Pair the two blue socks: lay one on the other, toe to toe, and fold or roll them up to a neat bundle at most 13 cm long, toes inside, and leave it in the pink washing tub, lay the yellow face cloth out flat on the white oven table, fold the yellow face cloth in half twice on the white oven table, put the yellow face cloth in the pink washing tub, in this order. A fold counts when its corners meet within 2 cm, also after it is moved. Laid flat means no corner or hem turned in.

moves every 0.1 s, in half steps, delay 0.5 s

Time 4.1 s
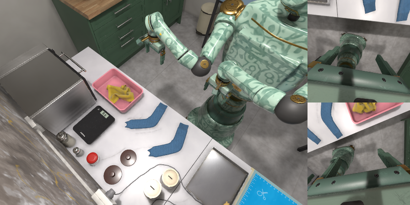C559 R500676429500600500436500577110e553648387 L580696377501600501436500577110e605616313

hold
L501500502
L503500503504498498500
L507500506507496497500e505504491
R503498501 L512500508512492493500e509504485
L516500513517488489500e510508483
L517498519523486488500e516512476
L518496523529482486500e519514473
L520492526534476484500e524516469
L517486530538470482500e529522464
R500498500 L509478531544466480500e532524463
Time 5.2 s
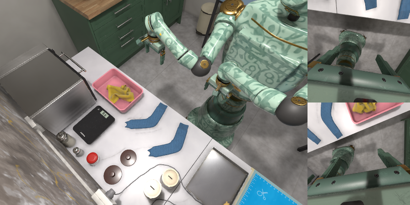C559 R500677429500600500436500577110e553648387 L582697378503600506433498574110e606617312

L500472530547460478500e536526461
L487464527550454479500e543528458
L475458519552448479500e548530459
L461454505552440479500e554532458
L445452488553430476500e560532458
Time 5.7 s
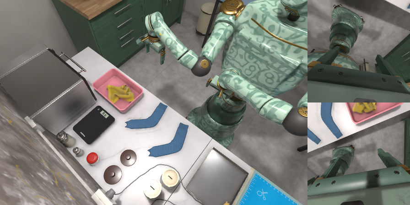C559 R500676429500600500436500577110e553648387 L586695385513592536418489557110e612621304

L432454466553426476500e564532461
L418460443550424479500e564532467
L399458429543424489500e551526477
L382454423532426500500e528520489
L372454417522428506500e508516499
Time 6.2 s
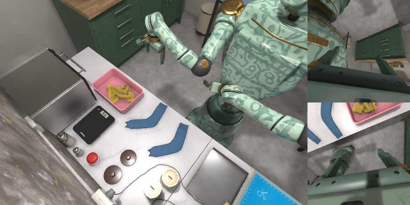C559 R500676429500600500436500577110e553648387 L581684390501563578401492507110e624628293

L379464401516428506500e504510500
L395478383509428501500e503510501
L416500370502430490500e503512501
L438520366498432484500e503512501
L460534367495436476500e501512502
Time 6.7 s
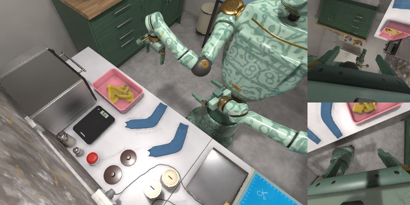C559 R500676429500600500436500577110e553648387 L555672374448529580420517442110e638635286

L483548375494442466500e501510502
L506556389494448459500e499510503
L527562402494456455500e501508502
L542566420495466450500e501508502
L555560434496474448500e498506501
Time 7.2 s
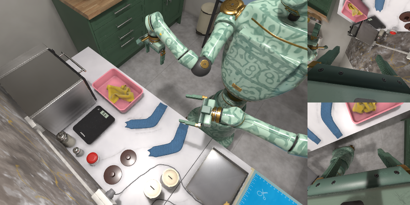C559 R500676429500600500436500577110e553648387 L529670341410529532474524406110e639637286

L563554448496482448500e498506501
L566546462497490447500e497506503
L567536474500498448500e497504503
L567528485502504452500e497504503
L564520493504508457500e496504502
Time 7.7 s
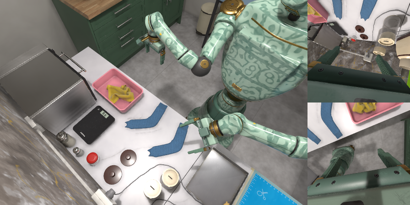C559 R500676429500600500436500577110e553648387 L532686312424564491526518405110e639640286

L558512498507512460500e496504502
L550506501510514466500e499506503
L545502503507514471500e497502503
L539500505507512475500e496500502
L530498505508512482500e496502502
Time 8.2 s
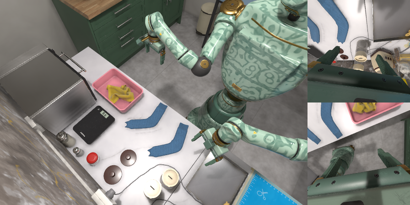C559 R500676429500600500436500577110e553648387 L551698302463592486538501407110e640642287

L521496504507510486500e498502501
L517498504504506490500e496500502
L512498504501504493500e498500501
L505498502501502497500
hold
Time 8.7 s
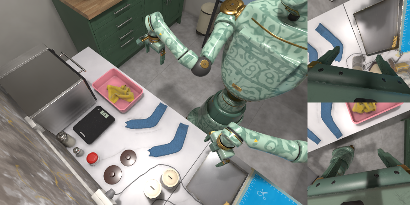C559 R500676429500600500436500577110e553648387 L565700302492600496526498404110e640643287

hold
hold
R502500504502498499500
R502500510506496498500
R502502521510494498500
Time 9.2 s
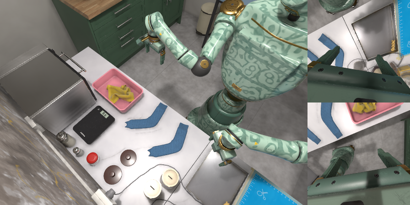C559 R500676429500600500436500577110e553648387 L569700303500600500520500402110e640643287

R501502530516492496500
R503502540521488493500e494524516
R505502548524484490500e493532520
R506500556530482488500e493536525
R507496564534480484500e494540526
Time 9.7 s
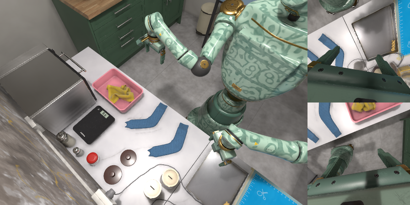C559 R500677432501600504434498575110e552649388 L569700303500600500520500402110e640643287

R509492570539476479500e494544533
R509484574544474475500e496548538
R508474577549472471500e497552545
R508466577552472463500e499556550
R508456572556472457500e501558556
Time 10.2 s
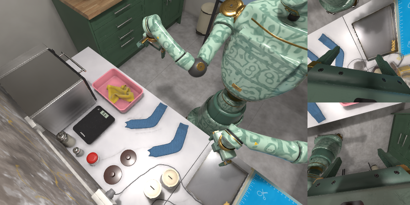C559 R501677444508596527424488563110e551656392 L569700303500600500520500402110e640643287

R506444567562472451500e506560562
R503434555565474443500e511560569
R498426538569478437500e514558576
R494422518573484431500e520558585
R488424492579490424500e525554591
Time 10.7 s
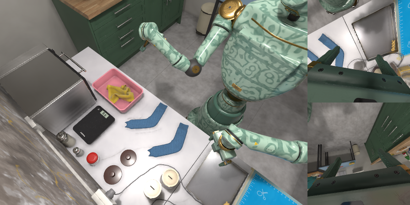C559 R503670464520570569407491536110e550669403 L569700303500600500520500402110e640643287

R481430465584496422500e531550600
R477446434590504419500e536542607
R477470408598512423500e540534613
R486498389608516436500e542524621
R512514387611510465500e539510631
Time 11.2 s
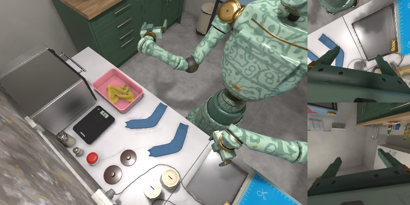C559 R502651474523498597408532522110e553685423 L569700303500600500520500402110e640643287

R554506406607482508500e532490640
R594486429599442541500e521470645
R617474447590414549500e507454631
R626480450585402543500e499442613
R638496430592396533500e490436595
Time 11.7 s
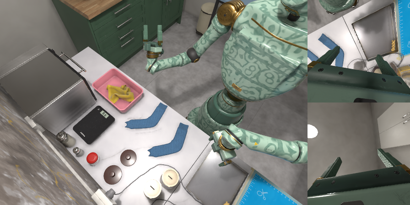C559 R498643451498413550442542570110e562695452 L569700303500600500520500402110e640643287

R626512387576426522500
R579510350534482510500e463498479
R534492337499526503500e460526430
R524476332489540500500e458530409
R538468331493538503500e455522402
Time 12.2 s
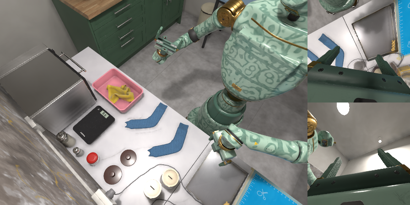C559 R530640430534412468408462506110e566683493 L569700303500600500520500402110e640643287

R559464328500534506500e452512399
R581464330509528511500e452500399
R604470338516524522500e452490399
R628480349519520531500e452478399
R650496366524514542500e452466399
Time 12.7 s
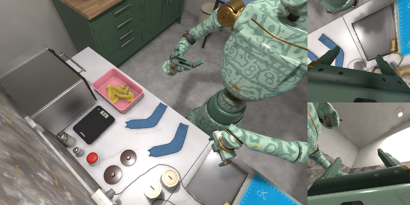C559 R543640390533416456409459510110e558686481 L569700303500600500520500402110e640643287

R664516389531506548500e452454405
R661538414539496547500e454444411
R641562433553486534500e460440419
R605580439571482514500
R567592438586488494500
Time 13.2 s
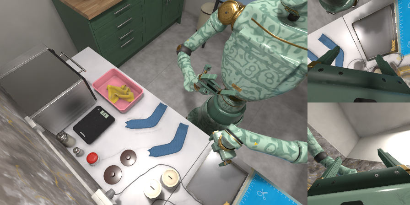C559 R570634346537429440424440524110e546686451 L569700303500600500520500402110e640643287

R535596433595498478500
R519594436595508469500e509472438
R512592445594516465500e514476440
R508586462590522467500e518480445
R508582477585526469500e520480448
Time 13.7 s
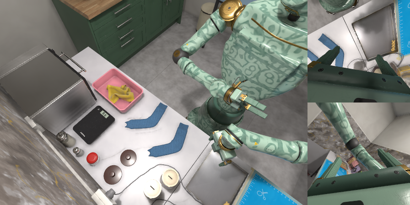C559 R606651323558477422444420481110e537674428 L569700303500600500520500402110e640643287

R509576490580530473500e522480450
R507570501574530480500e524480453
R506564510570532486500e525478455
R506556519565534490500
R504546524560534493500
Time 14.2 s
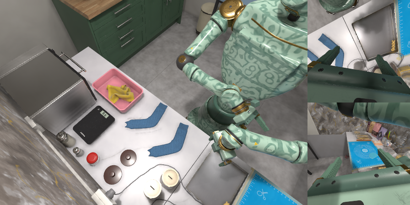C559 R611678309551533420421480442110e540667412 L569700303500600500520500402110e640643287

R501538528555534497500e524480464
R500532530550532501500e525482466
R498524531545532505500e524482469
R497518529540530507500e525482470
R496512528536528509500e523482473
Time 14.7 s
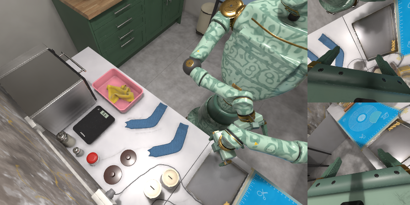C559 R613697312537576446407528475110e548661398 L569700303500600500520500402110e640643287

R496508528532526509500e522482476
R495504526526524511500e520484481
R494500522522520512500e518486482
R495500519520518511500e517488484
R494498518517516510500e516490487
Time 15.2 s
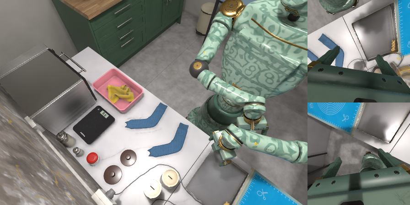C559 R612703320523593471405527512110e553657391 L569700303500600500520500402110e640643287

R495496515513514510500e515490489
R496496512510512509500e511492491
R498496510509510507500e510492492
R497496508507508506500e508494492
R498496505504506505500
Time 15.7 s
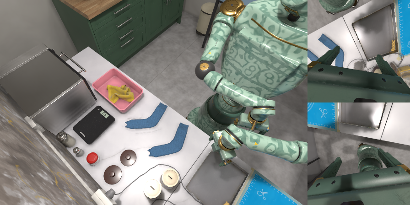C559 R611704326509599491408512536110e559653386 L569700303500600500520500402110e640643287

R500498504503504503500
hold
hold
B500499500
B503496500
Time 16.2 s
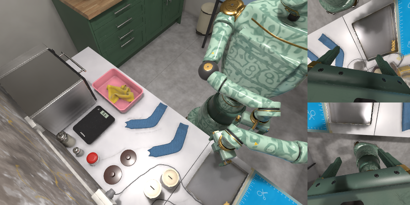C559 R610703329501600499411502546110e562651383 L569700303500600500520500402110e640643287

B506491501
B509486501
B512481501
B516476501
B518472502
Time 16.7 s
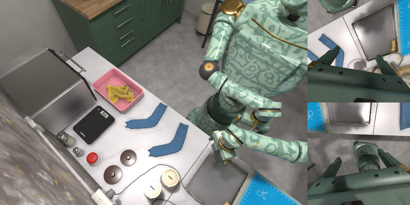C559 R609703329500600500412500547110e562650383 L569700303500600500520500402110e640643287

B520468502
B522465502
B524463502
B525461502
B526460502
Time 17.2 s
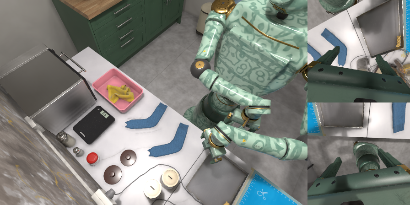C559 R598703333500600500411500547110e552650386 L558700306500600500521500402110e630643290

B526460502
B526460502
B526460503
B525462503
B523465502
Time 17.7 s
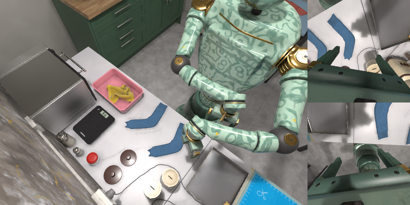C559 R575703340500600500411500546110e530650392 L535700313500600500522500402110e609643297

B521468501
B519470501
B516475502
B513479502
B510484501
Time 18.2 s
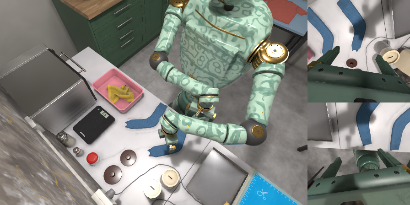C559 R551703347500600500411500545110e505650399 L511700319500600500523500403110e584643305

B507489500
B504494500
hold
hold
hold
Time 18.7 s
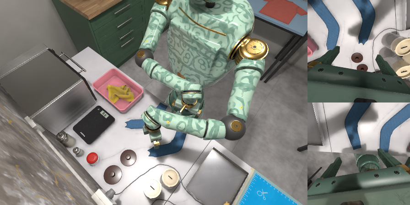C559 R535703351500600500410500544110e488650403 L495700324500600500523500403110e568643310

hold
hold
R501504502e497494497 L500504500
R501516502e490488491 L500516500e499518498
R500532500e486494486 L501532502e498536494
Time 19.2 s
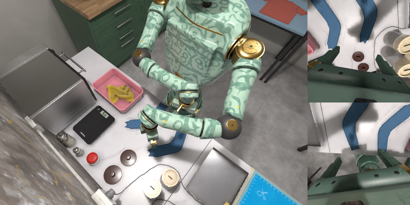C559 R533703352500600500410500544110e484650404 L493700324500600500523500403110e564643311

R500544500e485506485 L501544502e497548493
R500552500502500499500e488514486 L500554500e497554493
R501550502e490518487 L500550500e497550493
R499544503e490518487 L500542500500500500500e497544493
R499536503e489518489 L500534500e496540491
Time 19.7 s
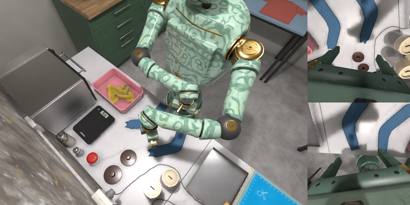C559 R533705352500600500410500545110e483649404 L493703325500600500523500403110e564645311

R501536502e491518489 L501536502e498540490
R501536502e492516486 L500536500e497538488
R500534500e492512486 L500532500e496536486
R500522500e494504485 L501520502e496528486
R501508502e498490490
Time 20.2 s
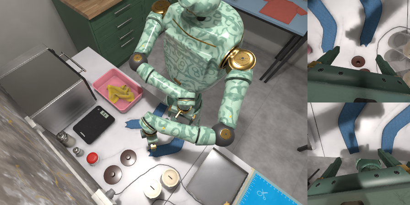C559 R533719352500600500411500545110e480653400 L493716324500600500523500403110e564658309

hold
hold
hold
R500500500
R501504502500498500478 L502504499500500500478
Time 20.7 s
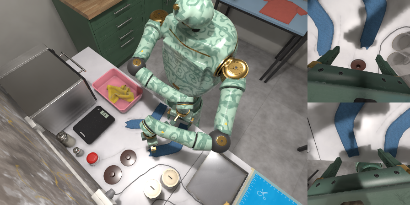C559 R533727352501600500411501545110e478657396 L493725324500600500523500403110e563668305

R505522502497498499500 L506524498496502500500
R507542501496500495460 L511548495493502499460
R509556501494500492471 L515564494490502498471
R509562501494500492467 L515572494490504498470
R509560501496500491500 L513570495491504499500
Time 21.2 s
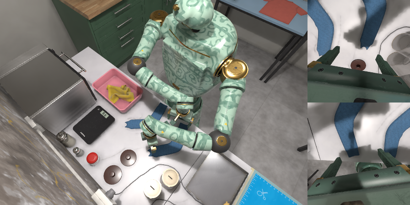C559 R533727352501600500411500545110e478655395 L493724324500600500523500403110e563669305

R509556501497500493500 L513562495491502499500
R506544500 L507548497
R503532501497498499500 L504536498
R501528502 L503530501500502500500
R500526500 L501528502
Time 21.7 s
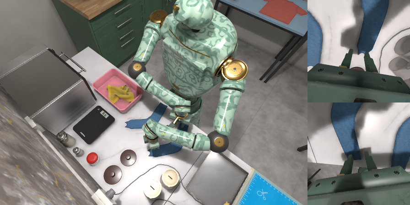C559 R535741352506600497411507544036e478664397 L496740323502600493520493402035e564676307

R500516500 L500516500
hold
hold
R502508499499502498491 L501516497497500499492
R506508498499502498482 L502516495497500499483
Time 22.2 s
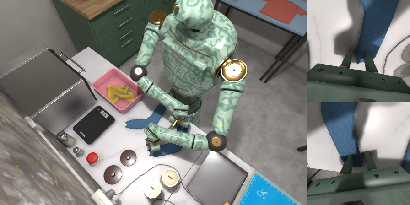C559 R536752353509599495410510543036e479673399 L497751322502599490519490402035e565682310

R510508494 L503514486
R510508492499500498491 L504512479496498500491
R510508492 L503510477
R508506492499500498495e504518505 L504510479496498500495
R508506492 L503508481497498499495
